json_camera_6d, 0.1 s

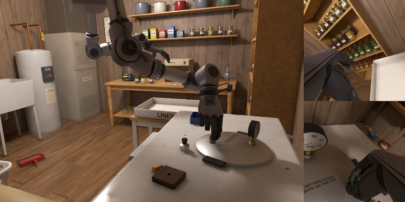R 219 119 747, 3 97 24, -11 25 -96, 10, tips 16 34 124, 21 57 125, 5 61 125, -11 40 63, -27 38 57. L 62 -265 1500, 23 92 32, -96 27 -8, 96, tips 15 12 123, 26 -105 124, 5 -106 125, -16 -106 122, -40 -102 103. Base. Camera 1210, -3 -97 -24
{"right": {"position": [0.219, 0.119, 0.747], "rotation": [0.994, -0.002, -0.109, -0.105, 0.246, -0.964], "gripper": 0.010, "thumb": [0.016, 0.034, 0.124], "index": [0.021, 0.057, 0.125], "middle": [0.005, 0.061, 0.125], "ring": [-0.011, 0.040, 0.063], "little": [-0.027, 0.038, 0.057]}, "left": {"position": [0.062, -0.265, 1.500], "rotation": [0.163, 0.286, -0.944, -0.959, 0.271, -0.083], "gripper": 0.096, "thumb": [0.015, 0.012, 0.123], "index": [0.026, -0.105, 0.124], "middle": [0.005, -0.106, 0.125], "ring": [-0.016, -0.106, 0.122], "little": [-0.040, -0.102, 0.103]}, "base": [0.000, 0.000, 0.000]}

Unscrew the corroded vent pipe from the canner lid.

{"right": {"position": [0.217, 0.118, 0.748], "rotation": [0.919, -0.127, 0.373, 0.393, 0.209, -0.896], "gripper": 0.000, "thumb": [0.016, 0.046, 0.120], "index": [0.021, 0.051, 0.123], "middle": [0.005, 0.055, 0.122], "ring": [-0.011, 0.040, 0.060], "little": [-0.027, 0.038, 0.055]}, "left": {"position": [0.062, -0.265, 1.500], "rotation": [0.163, 0.287, -0.944, -0.959, 0.271, -0.083], "gripper": 0.096, "thumb": [0.015, 0.012, 0.123], "index": [0.026, -0.105, 0.124], "middle": [0.005, -0.106, 0.125], "ring": [-0.016, -0.106, 0.122], "little": [-0.040, -0.102, 0.103]}, "base": [0.000, 0.000, 0.000]}
